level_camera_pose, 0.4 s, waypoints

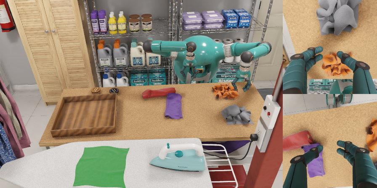R 291 960 1535, -1 100 0, 100 1 -8, 35, tips 0 -27 146, 12 26 146, -12 26 147. L 604 961 1357, 1 100 0, -100 1 8, 36, tips 0 27 146, 12 -26 146, -12 -26 147. Base. Camera 1102, -3 58 81, 100 5 0
R573740634499600500600501492035t500500500i500500500m500500500 L651740589501600500400501508036t500500500i500500500m500500500 B500500500

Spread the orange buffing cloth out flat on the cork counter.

R573740634499600500600501492036t500499500 Lt500499500 B490559501
